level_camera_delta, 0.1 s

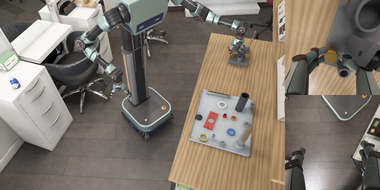R -247 1312 1098, 0 100 0, 100 0 -3, 126, tips 0 -75 146, 12 74 147, -12 74 147. L 672 1215 1426, 0 100 1, 100 0 -8, 24, tips 0 19 145, 12 -21 146, -12 -22 147. Base. Camera 2129, -5 77 64, 100 6 0

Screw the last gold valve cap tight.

R500500500500500500500t500500500i500500500m500500500 L500499499500521500485t500491497i500508498m500511497 B500500500
